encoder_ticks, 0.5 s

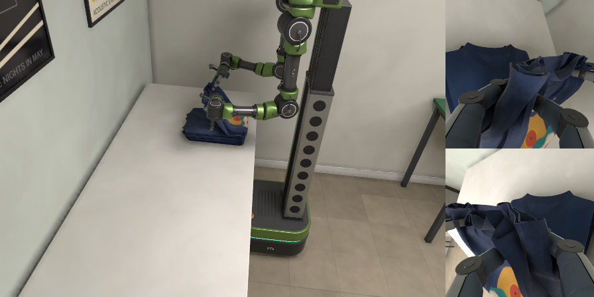R joints 14 -9 103 86 -102 62, 447 -94 210, 36 70 -62, 35 -71 -61, 2, tips 0 -6 145, 12 11 148, -12 14 147. L joints 15 -9 103 86 -102 62, 446 94 210, 36 -70 -62, -35 -71 61, 1, tips 0 8 143, 12 -9 148, -12 -12 147. Torso joints 755. Base. Camera 251 1764 1175, 5 -80 -59, -99 -10 5
2213,1942,3220,3026,886,2759,2,0,-6,145,12,11,148,-12,14,147,2214,1941,3221,3026,886,2758,1,0,8,143,12,-9,148,-12,-12,147,755,0,0,2048

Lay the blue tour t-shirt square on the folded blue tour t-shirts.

2195,2025,3068,3021,897,2787,0,0,23,126,12,-17,133,-12,-12,135,2200,2024,3068,3022,896,2784,0,0,-20,126,12,19,133,-12,13,134,755,0,0,2048
